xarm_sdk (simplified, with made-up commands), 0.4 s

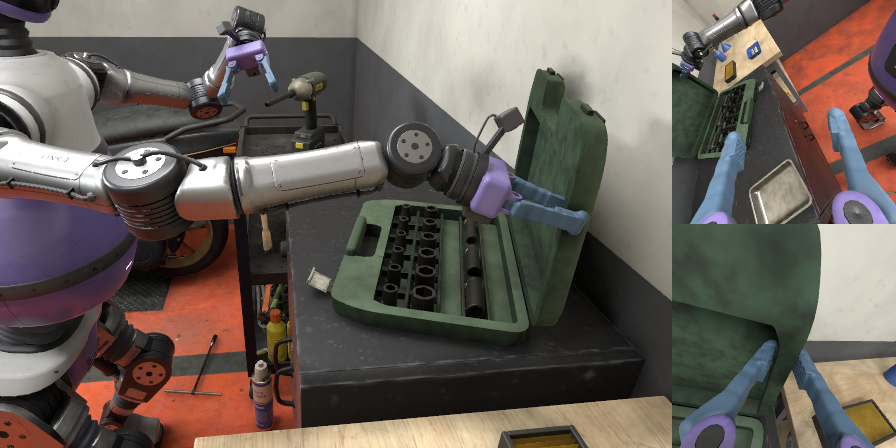R 854 -483 218, 91 -32 -27, -33 -94 0, 18. L 444 95 242, 1 -84 -55, -95 16 -26, 100. Camera 499 -980 485, 12 88 -47, 99 -12 2
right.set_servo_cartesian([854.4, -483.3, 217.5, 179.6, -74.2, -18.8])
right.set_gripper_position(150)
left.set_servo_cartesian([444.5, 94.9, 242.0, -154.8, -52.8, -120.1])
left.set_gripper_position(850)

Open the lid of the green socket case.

right.set_servo_cartesian([856.5, -485.3, 219.4, 180.3, -74.7, -19.4])
right.set_gripper_position(380)
left.set_servo_cartesian([444.0, 94.9, 242.2, -154.8, -52.8, -120.1])
